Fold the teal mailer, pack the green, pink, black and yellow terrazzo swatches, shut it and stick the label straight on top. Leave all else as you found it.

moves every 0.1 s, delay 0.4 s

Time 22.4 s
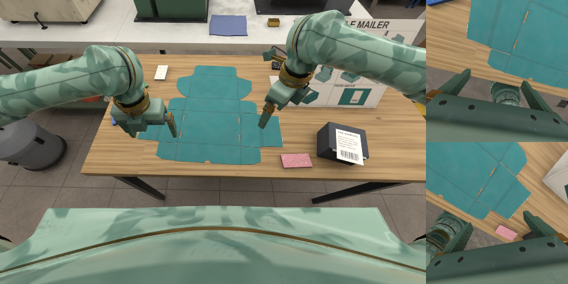C562 R545598325500600500570500571110e608549293 L455603310500600500600500501110e387555289 E500562

R448521521507481513500 L535532479498505499500e532530503
R448520520507481514486 L533532480498505499492e530531499
R448520519507481514500 L524531485499504499500e523528495
R451521519507482513492 L516529492499502499500e515523491
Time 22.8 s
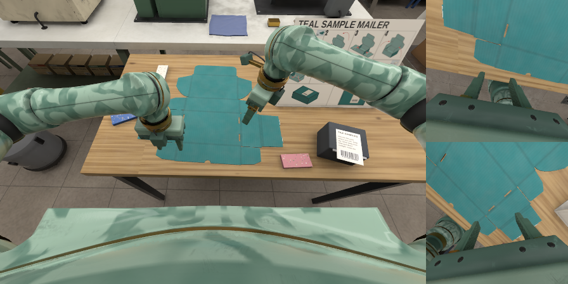C562 R528605332485599504552504585077e599559296 L468614303499600496600500495053e397563293 E500562

R458523516506485511500 L507524497e507517490
R468525512505489508500 L502518499e502512492
R482528507504494505500 L500513499e500509494
R493529504 L500513500e500508494
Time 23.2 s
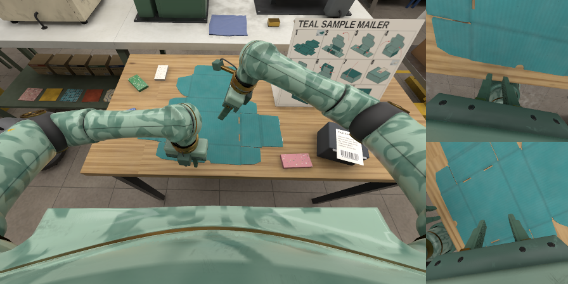C562 R506615341465594504525505597049e583572298 L481628295499600493599500488022e409575294 E500562

R499525503501500501500 L500515500
R500520502 L500516500
R501515501
R501511502
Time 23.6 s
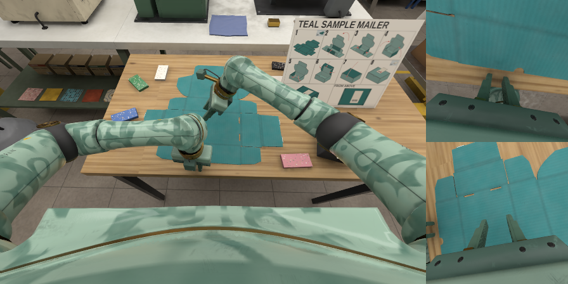C562 R492626346454589503507501600041e570579297 L484635294500600493599499487023e412579292 E500562

R501512502
R501514502
hold
hold
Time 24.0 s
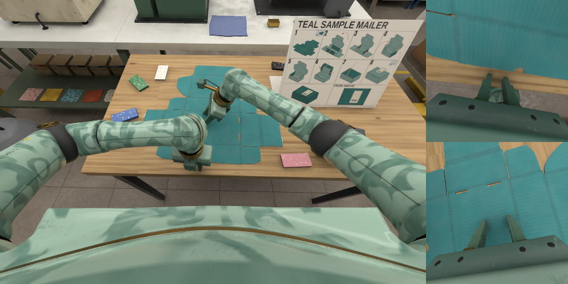C562 R491634347453588503506500600041e568582296 L484635295500600494599500487023e412580292 E500562

R501512502 L501508505
R501510501 L502501510
R502510500 L502499513
R502510498 L501499511
hold
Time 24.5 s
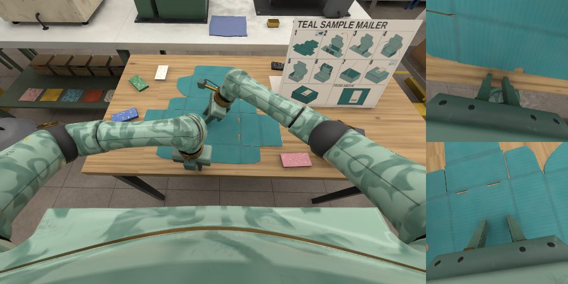C562 R491634348452588503506500600041e568582296 L483635295500600495599500487023e412580292 E500562

hold
R502510498
hold
hold
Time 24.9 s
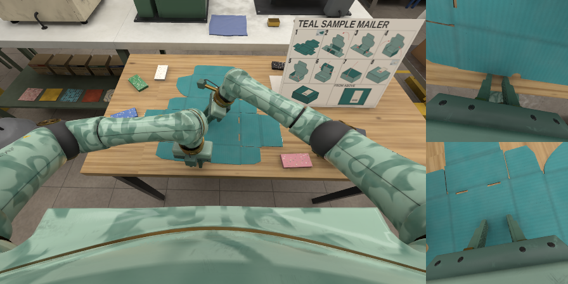C562 R491634346452588503506500600041e569582295 L484634297500600492599499487022e412579293 E500562

R503510497 L500500505
R503510496 L500500506501500501500
R503510495 L500499506502501504500
L499498506503501508500
L500497506503501512500
L500496506503501513500
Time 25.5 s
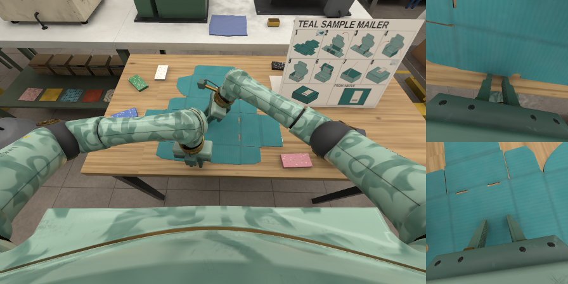C562 R491634346452588504507499600041e569583295 L484634298500600492599499487023e412579293 E500562

L500496507503499512500
R502510497 L500497507504497509500
L501498507507494505500e510495504
L502498507509492502500e504498502
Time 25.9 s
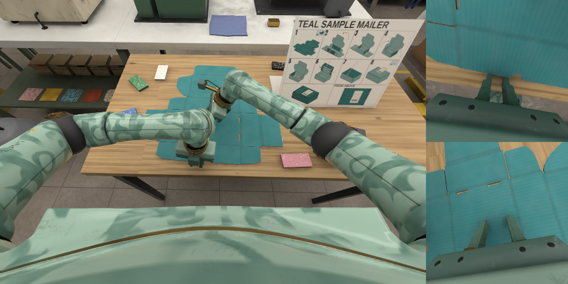C562 R492634346452587504507499600040e570583294 L484634298492599492599507487022e418576297 E500562

R502510499 L502495507506494500500
R502510502 L501491508
L500488508505500500500
L500488508507500499500
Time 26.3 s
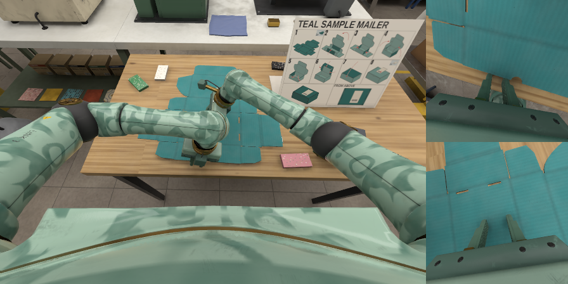C562 R492634346452587504507499600040e569583295 L484634298476597495597523493022e425572301 E500562

L500488509507500497500
L500487511505501496500
L500487512503501494500
L500488514502502492500
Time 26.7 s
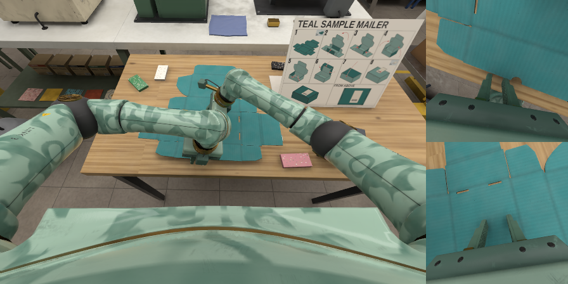C562 R492634347452588504507500600041e569582295 L484631299476597500597524499022e425569302 E500562

L500489518502502491500
L499489523502502490500
L499492528504502490500e481509489
L499496529506502492500
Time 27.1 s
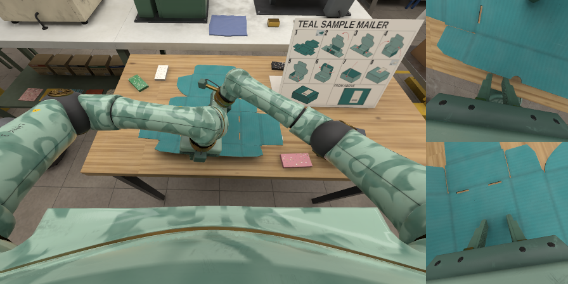C562 R492634347452588504507500600041e569582295 L485626301481598505598519499022e422567303 E500562

L499499529510501496500
L500501528513500498500
L501502525514500499500
L501504523514500499500
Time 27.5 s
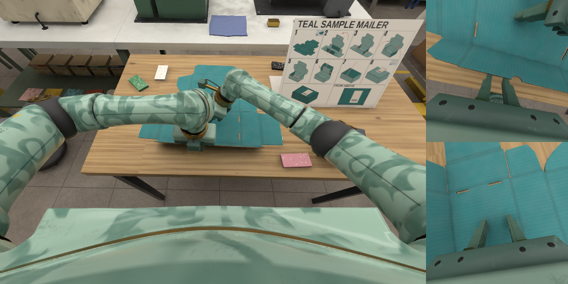C562 R492634347452588504507500600041e569582295 L485621309497600508600503495022e414569300 E500562

L501507521514500499500
L500510519514500499500
L500513517513500499500
L500514515510500500500
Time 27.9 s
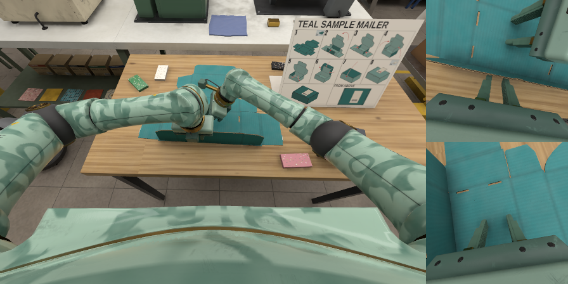C562 R492634347452588504507500600041e569582295 L485621319502597524600500494022e413572297 E500562

L500510509505500500500
hold
hold
hold
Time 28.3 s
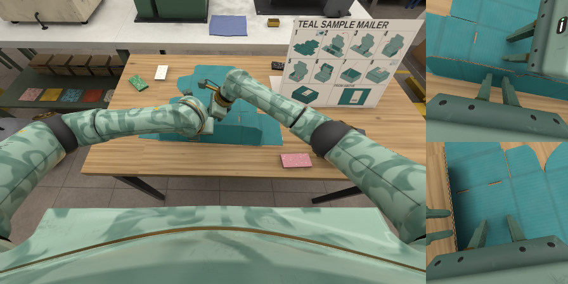C562 R492634347452588504507500600041e569582295 L486625327503590543600500494022e412576294 E500562

hold
hold
hold
hold
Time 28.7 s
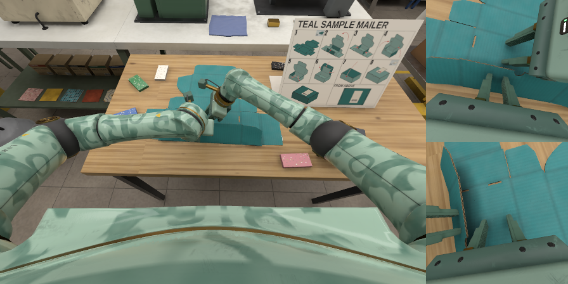C562 R492634347452588504507500600041e569582295 L486626329503588547600500493022e412578294 E500562

hold
L499499499499502501500
L498494494498505503503
L498486487496509505500
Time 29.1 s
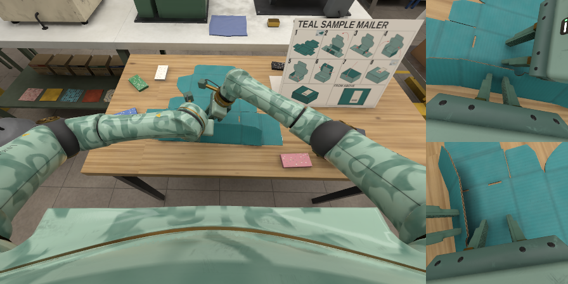C562 R492634347452588504507500600041e569582295 L486626329503588547600500493022e412578294 E500562

L498479481495514507507
L498478480496521509500
L498482482496527512506
L498485485496534514500
